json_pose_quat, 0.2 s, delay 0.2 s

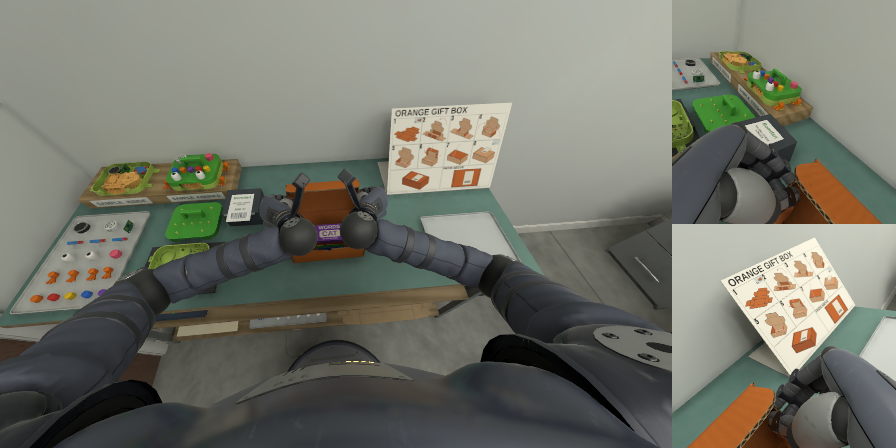R 537 -118 189, 72 26 -64, 36 -93 2, 0, tips 17 41 124, 21 57 126, 4 53 125, -12 49 121, -28 51 109. L 535 84 190, 72 -26 -64, -36 -93 -3, 0, tips 16 -42 124, 20 -57 126, 4 -54 124, -12 -51 120, -28 -51 109. Base. Head -6 56. Camera 122 -8 669, 56 -6 -83, -10 -99 0
{"right": {"position": [0.537, -0.118, 0.189], "rotation": [0.068, -0.890, -0.173, -0.417], "gripper": 0.000, "thumb": [0.017, 0.041, 0.124], "index": [0.021, 0.057, 0.126], "middle": [0.004, 0.053, 0.125], "ring": [-0.012, 0.049, 0.121], "little": [-0.028, 0.051, 0.109]}, "left": {"position": [0.535, 0.084, 0.190], "rotation": [0.065, 0.890, -0.170, 0.419], "gripper": 0.000, "thumb": [0.016, -0.042, 0.124], "index": [0.020, -0.057, 0.126], "middle": [0.004, -0.054, 0.124], "ring": [-0.012, -0.051, 0.120], "little": [-0.028, -0.051, 0.109]}, "base": [0.000, 0.000, 0.000], "head": [-0.105, 0.976]}

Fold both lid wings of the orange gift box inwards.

{"right": {"position": [0.498, -0.114, 0.160], "rotation": [0.046, -0.819, -0.195, -0.537], "thumb": [0.016, 0.053, 0.120], "index": [0.020, 0.047, 0.123], "middle": [0.004, 0.050, 0.124], "ring": [-0.012, 0.050, 0.121]}, "left": {"position": [0.496, 0.081, 0.161], "rotation": [0.040, 0.820, -0.190, 0.538], "thumb": [0.016, -0.055, 0.119], "index": [0.020, -0.047, 0.123], "middle": [0.004, -0.050, 0.123], "ring": [-0.012, -0.052, 0.121], "little": [-0.028, -0.052, 0.109]}, "base": [0.000, 0.000, 0.001]}
